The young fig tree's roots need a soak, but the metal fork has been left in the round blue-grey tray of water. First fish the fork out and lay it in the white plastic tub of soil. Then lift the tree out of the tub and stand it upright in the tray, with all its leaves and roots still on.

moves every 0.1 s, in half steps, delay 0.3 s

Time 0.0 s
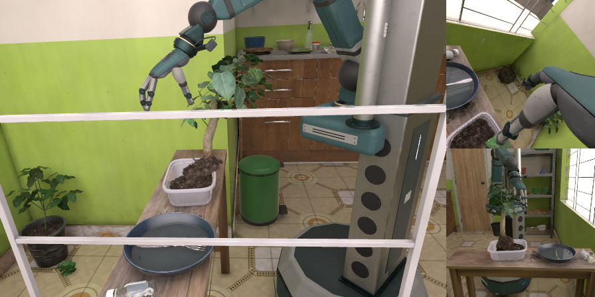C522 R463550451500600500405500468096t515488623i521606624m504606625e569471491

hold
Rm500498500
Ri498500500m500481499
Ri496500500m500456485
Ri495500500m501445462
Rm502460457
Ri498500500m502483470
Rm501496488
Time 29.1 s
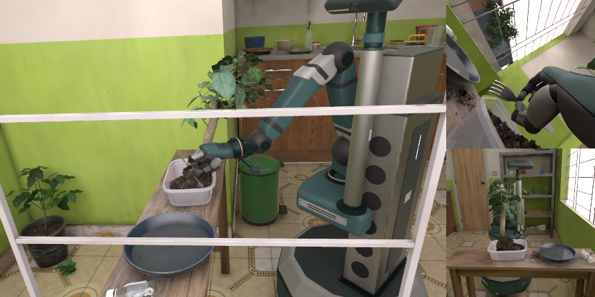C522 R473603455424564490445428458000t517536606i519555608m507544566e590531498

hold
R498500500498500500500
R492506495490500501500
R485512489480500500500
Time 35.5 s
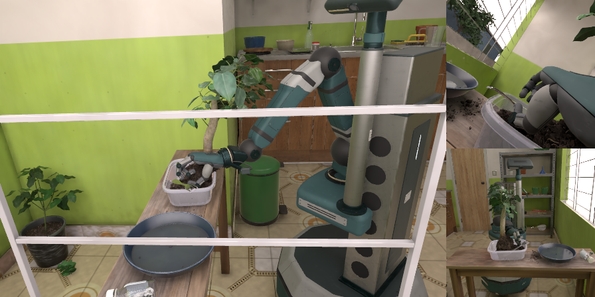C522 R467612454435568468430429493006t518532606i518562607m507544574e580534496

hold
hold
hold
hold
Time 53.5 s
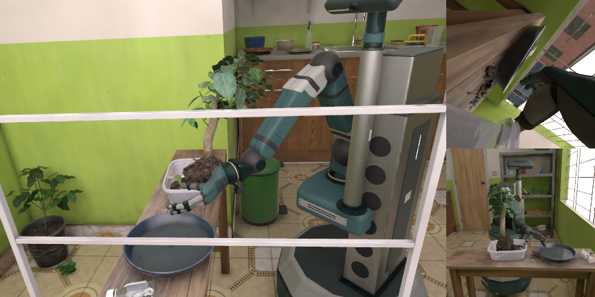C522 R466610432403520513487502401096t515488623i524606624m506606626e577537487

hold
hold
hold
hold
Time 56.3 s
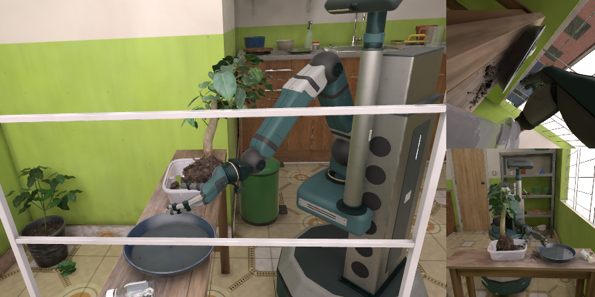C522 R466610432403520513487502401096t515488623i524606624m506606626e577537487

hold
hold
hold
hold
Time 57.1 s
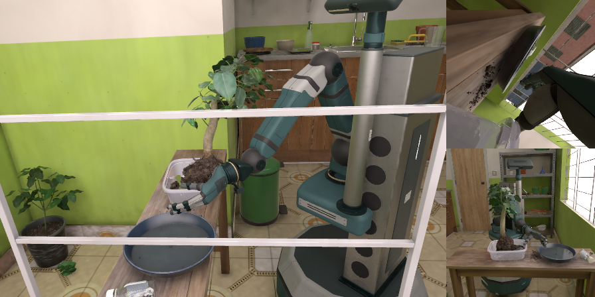C522 R466610432403520513487502401096t515488623i524606624m506606626e577537487

hold
hold
hold
R515488509498500502500t500510501i500493501m500493499
R532476519497500506500i500488501m500488500
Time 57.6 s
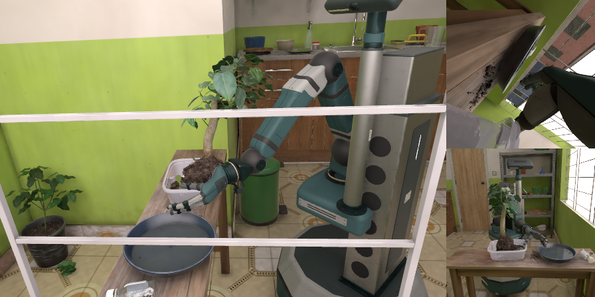C522 R466610432403520513487502401096t515488623i524606624m506606626e577537487

R547466530497500508500t500508501i500489500m500488500
R551466538499502508500t500506500i500496500m500495500
R553464550499502508500t500503500
R551468560501504508500t500508501i500498501m500498500
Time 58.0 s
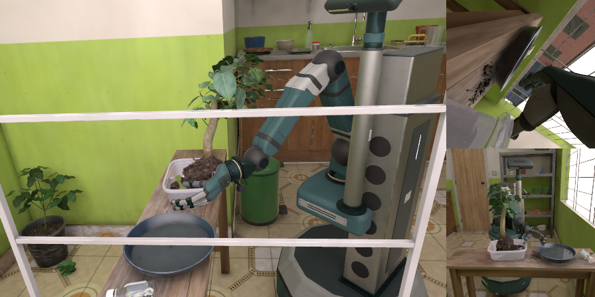C522 R469608434402518513487500401088t515496624i524598626m506600625e580535488

R550470568501506508500t500503500i500498500m500498500
R548472572503508506500t500499500
R543474575503510506500
R537476577503512506500t500498500
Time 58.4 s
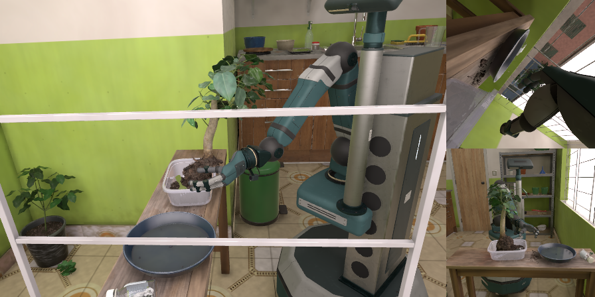C522 R481600444402512515485499401077t515502624i524593626m506594625e593531496

R521484576502514504500
R506488574502514504500
R495496561502514502500
R492498547500510500500
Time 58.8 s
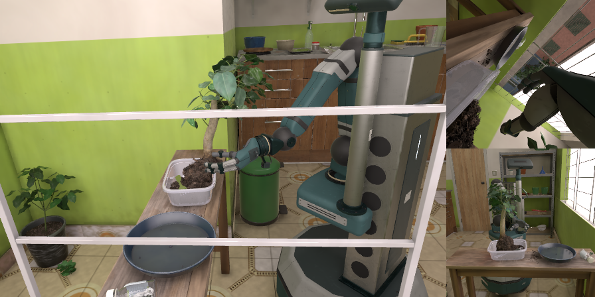C522 R490595458402507521479499402076t515501625i524592626m506592625e607528504

R492500527500506500500
hold
hold
hold
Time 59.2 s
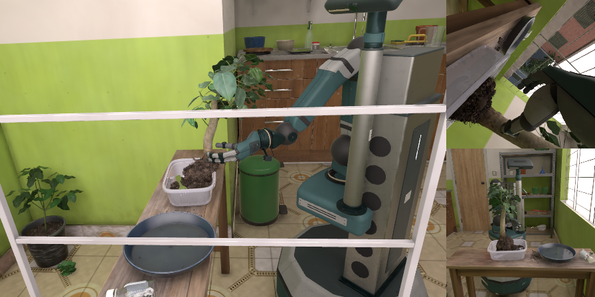C522 R491593471405506529471500404076t515501625i524592626m506592625e612528506

hold
hold
hold
hold
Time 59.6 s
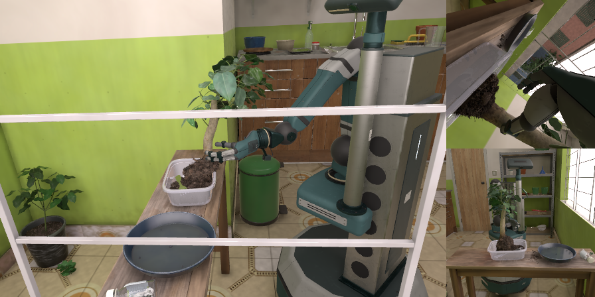C522 R491593472405505530470500405076t515501625i524592626m506592625e612528506

hold
hold
hold
hold
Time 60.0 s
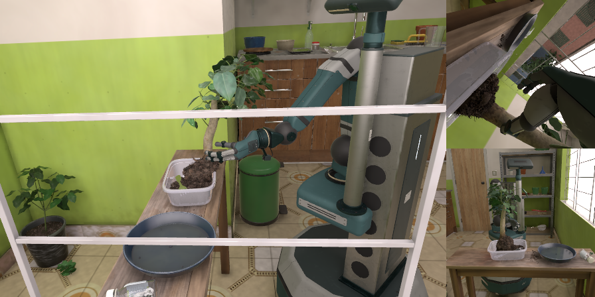C522 R491593472405505530470500405076t515501625i524592626m506592625e612528506

hold
hold
hold
hold
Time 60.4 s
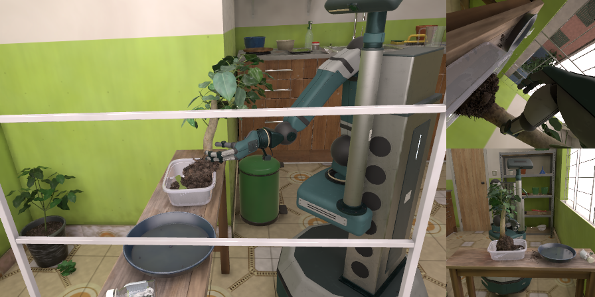C522 R491593472405505530470500405076t515501625i524592626m506592625e612528506

hold
hold
hold
hold
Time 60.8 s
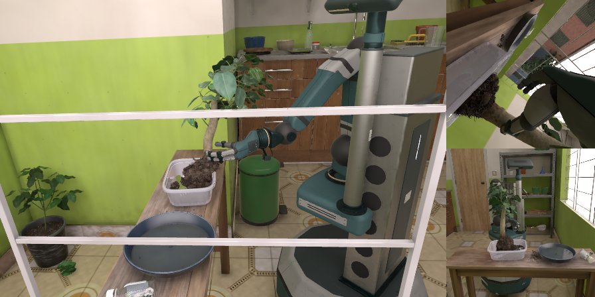C522 R491593472405505530470500405076t515501625i524592626m506592625e612528506

R497500514500504500500t500501500m500499500
R492500529500508500500t500507500i500497500m500496500
R487498533500508500500t500504500i500496500m500495500
R485498529500508500500t500509500i500490500m500490500
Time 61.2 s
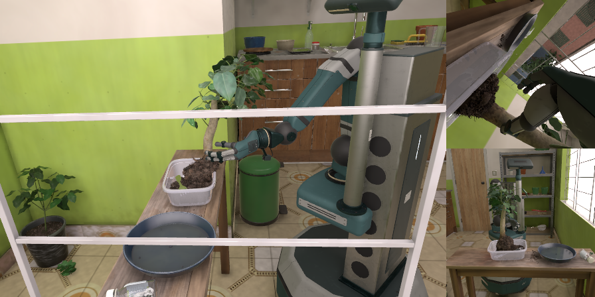C522 R491593472405505530470500405076t515501625i524592626m506592625e612528506

R484500525500506500500t500505500i500498500m500497500
R486502519500506500500t500514499i499494500m500494499
R489500511t500503500i500496500m500496500
Rt500504500
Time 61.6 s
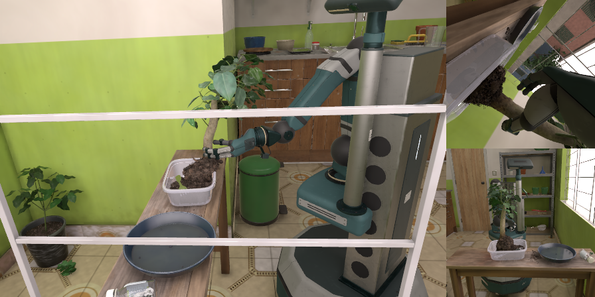C522 R488593478407505535465500406065t515507625i524587626m506586625e612528506

Rt501512498i500492499m500491499
Rt500503500i500495500m500495500
Rt500503500i500495500m500496500
Rt499501501i500496500m500496501
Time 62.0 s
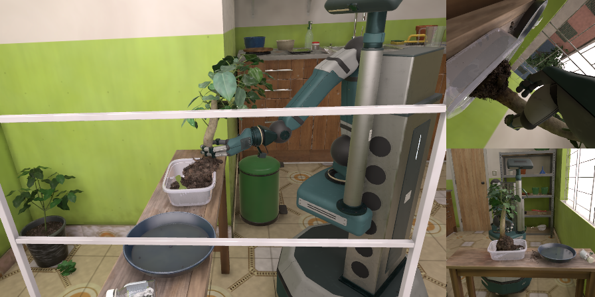C522 R486593481407505538462500407051t515515624i524581626m506581625e610528505

Ri500495500
Rt500503500i500495500m501495500
Rt500504500i500496500m501495500
Rt500504500i500495500m500495500
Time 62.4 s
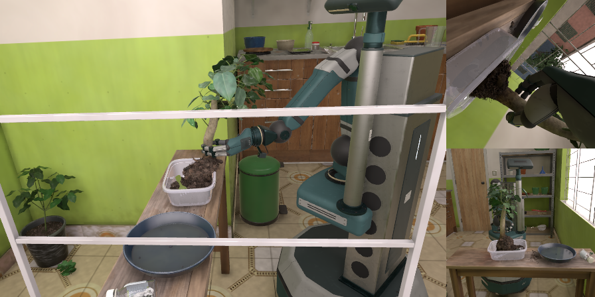C522 R486593481407505538462500407038t515521624i524574625m506574625e610528505

Rt500504500i500495500m500495500
Rt500504500i500495500m500495500
Rt500501500i500499500m500499500
Rt501510498i499495499m499495498
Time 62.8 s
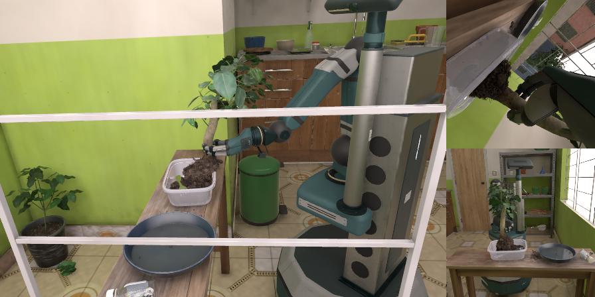C522 R486593481407505538462500407028t515525624i524568625m507568625e610528505

Rt502520494i499491497m499491496
Rt502526491i498487496m499488495
hold
Rt502525491i498486496m500487495
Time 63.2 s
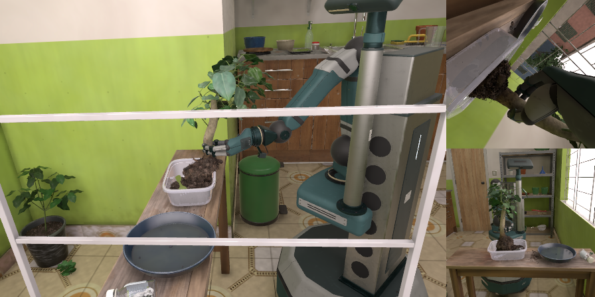C522 R486593481407505538462500407024t515527625i524567626m506566626e610528505

hold
hold
hold
hold
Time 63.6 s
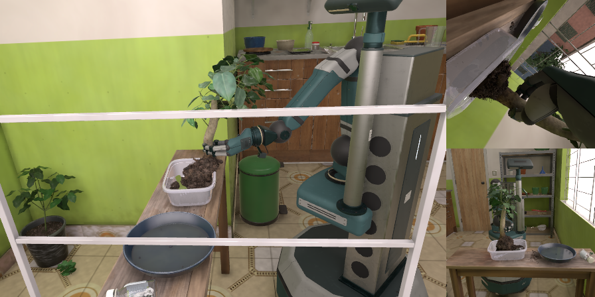C522 R486593481407505538462500407022t515529624i523566625m506565625e610528505

hold
hold
hold
hold
